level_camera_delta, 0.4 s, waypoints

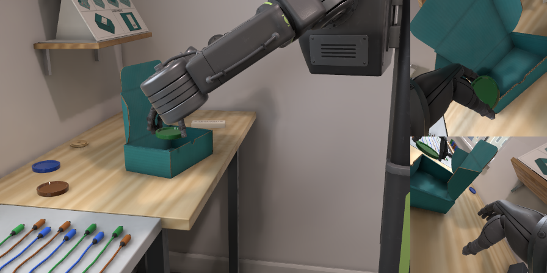R -68 305 1529, -21 97 -11, -85 -24 -47, 75, tips 12 -5 104, 17 83 106, 3 83 106, -11 84 102, -23 83 88. L -100 324 1189, 0 100 0, 82 0 -57, 72, tips 13 5 105, 18 -80 107, 3 -78 105, -10 -75 102, -24 -77 91. Base. Camera 1221, -1 28 96, 100 3 0

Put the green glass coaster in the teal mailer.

R500500500500500500501t500500500i500500500m500500500r500500500l500500500 L536507600500490500485t499487502i500505501m500509499r500500500l500500500 B500500500
